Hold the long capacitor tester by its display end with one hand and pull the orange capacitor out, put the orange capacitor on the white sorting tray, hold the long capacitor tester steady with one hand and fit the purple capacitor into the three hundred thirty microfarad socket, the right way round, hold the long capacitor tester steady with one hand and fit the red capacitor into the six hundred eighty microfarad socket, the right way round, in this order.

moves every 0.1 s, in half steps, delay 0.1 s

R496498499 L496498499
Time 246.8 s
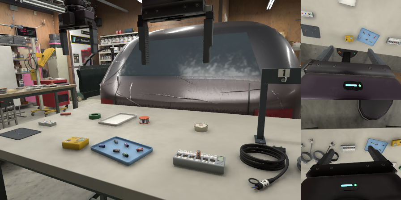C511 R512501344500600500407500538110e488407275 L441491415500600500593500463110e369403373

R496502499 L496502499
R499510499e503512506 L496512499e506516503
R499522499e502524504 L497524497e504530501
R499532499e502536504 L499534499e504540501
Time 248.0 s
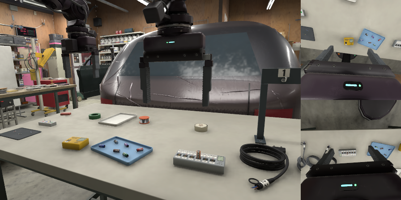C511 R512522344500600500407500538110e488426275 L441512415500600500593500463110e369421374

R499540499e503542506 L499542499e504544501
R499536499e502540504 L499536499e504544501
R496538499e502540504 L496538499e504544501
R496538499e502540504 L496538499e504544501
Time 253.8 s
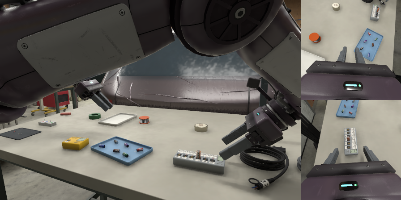C511 R544555363432567531541500591080e514485297 L460541425570570486479500402027e341507415

hold
R492502500500500500490
R487510502
R484522502
R484532502
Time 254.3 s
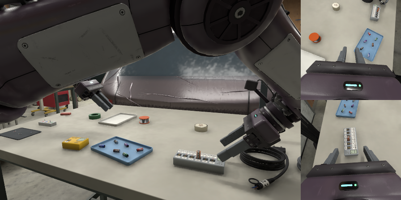C511 R543557363432567531541500591080e514485298 L460541425569570486479500402027e341507415

R487536502
R492536500
R493528499501500499500
R494516497501500499460
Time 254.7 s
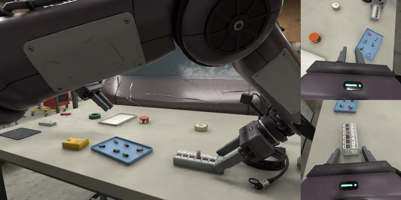C511 R542565364432567530541500591070e515487299 L460541425569570486479500402027e342507415

R496504499500500500460
R496498499500500500460
R496498499500500500490
R496498499500500500490
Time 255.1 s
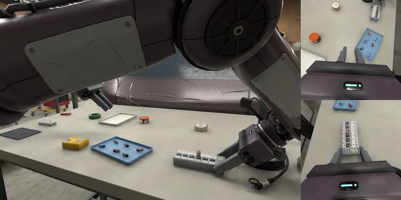C511 R541567364432567531541500591055e515488300 L460541425569570486479500402027e341507415

R496492499500500500490
R496482499
R496464499
R494452500
R486450509500502500500 L496496499
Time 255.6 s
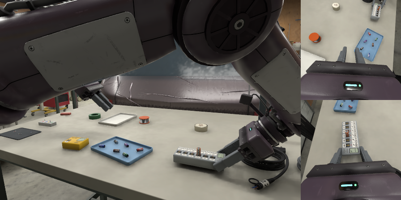C511 R542564364432567531541500591055e514487299 L461541425569570485479500402027e341507415

R476458522
R460472545500504500500
R445486563500508500500
R436494575501510501500
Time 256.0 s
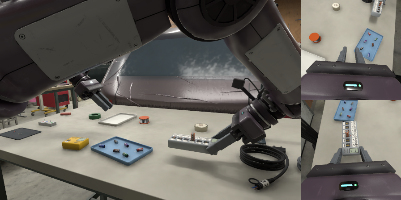C511 R537555370433567532543500590055e512480299 L460541425569570486479500402027e341507415

R435496579501510501500
R434498581500510500500 L497498497
R434496581501512499500
R432496582503512500500
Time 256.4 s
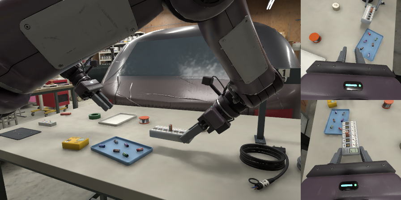C511 R523555387435567536549500587055e510475305 L460541425569570485479500402027e342507415

R434496581501510501500
R437500578501510501500
R441504573503510500500
R454514556500508500500
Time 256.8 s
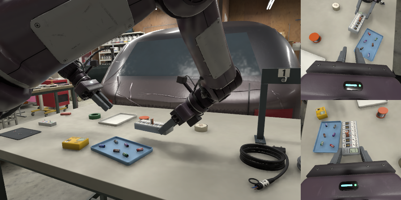C511 R509555405438567542556500583055e508473312 L460541425569570486479500402027e342507415

R468526536500506500500
R485534516
R494538503
R499530499
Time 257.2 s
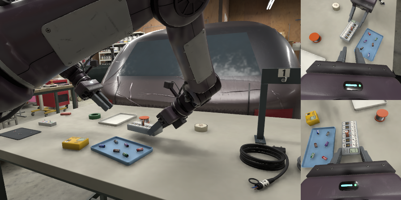C511 R502561413441567544560500580055e507475318 L460541426569570486479500402027e342507415

R497522497
R497510497
R499504499
hold
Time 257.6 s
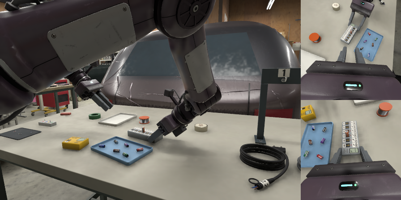C511 R502567413440567544560500580055e508478320 L460541425569570486479500402027e342507415

hold
hold
hold
L513506495500494500500
L532514489500486500500
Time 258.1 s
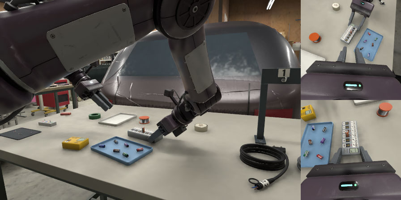C511 R502567413440567544560500580055e508478320 L460541425569570486479500402027e342507415

L559526482500474503500e549506495
L582534476500464503500e572508489
R499500499 L591536471500458500500e580512483
L587536473501458499500
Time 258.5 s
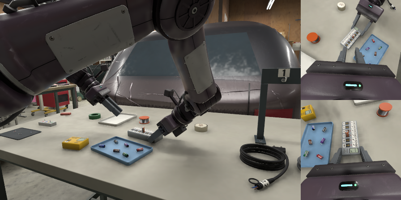C511 R502567413440567545560500580055e508478320 L473547422570572498497500400027e352509414

L566528480503468497500
L539516488500480497500
L515506495500490497500
hold
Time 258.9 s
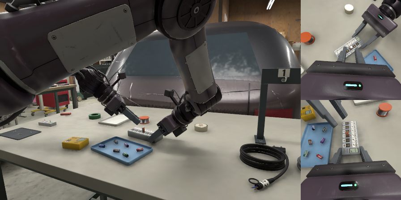C511 R502567414440567545560500580055e508478320 L488553418569571515521500402027e365512410

hold
L499498499500500500500
hold
L500500497500500500496
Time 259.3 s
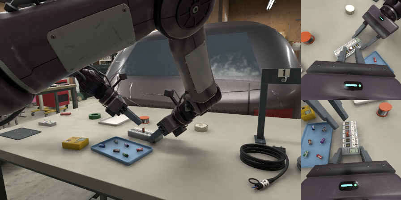C511 R502567414441567545560500580055e508478320 L489553418569570516523500403027e366512410

L500504497
L503512500
L506522503
L506526503
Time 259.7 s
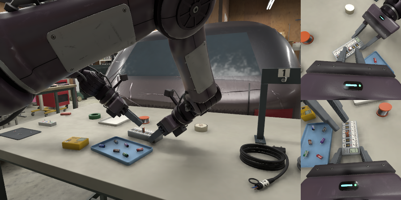C511 R502567414441567545560500580055e508478320 L489555418569571516523500403027e367512409

L503524500501500501500
L501518499
L500510500500500500500
L499506499500500500478
